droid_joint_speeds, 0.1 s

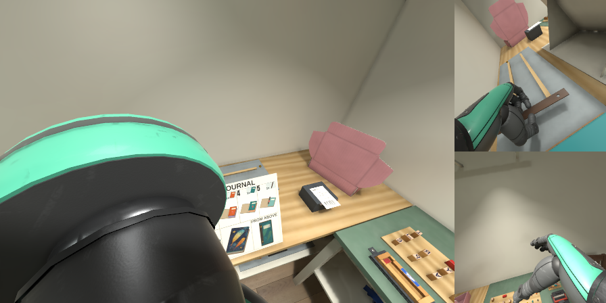R joints 81 110 -34 117 94 -62 75, 377 -424 722, 67 43 -60, 67 -70 24, 96, tips 15 -12 123, 21 106 124, 4 106 125, -13 107 122, -28 104 102. L joints -37 48 34 54 114 -66 -93, 159 626 42, 3 -15 -99, -95 32 -8, 5, tips 18 -32 107, 18 -59 108, 7 -44 65, -10 -41 57, -22 -41 52. Torso joints 421. Base. Head 58 38. Camera 46 76 693, 42 67 -62, 85 -53 0

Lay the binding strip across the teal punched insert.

[-0.03, -0.05, 0.02, -0.01, -0.04, -0.01, 0.02, 0.00, 0.000, 0.000, 0.000, 0.000, 0.000, 0.000, 0.000, 0.000, 0.000, 0.000, 0.000, 0.000, 0.000, 0.000, 0.000, 0.04, 0.02, -0.03, -0.03, -0.01, 0.00, 0.01, 1.00, 0.000, 0.000, 0.000, 0.000, 0.000, 0.000, 0.000, 0.000, 0.000, 0.000, 0.000, 0.000, 0.000, 0.000, 0.000, 0.000, -0.198, 0.037, 0.31, 0.00, 0.00]
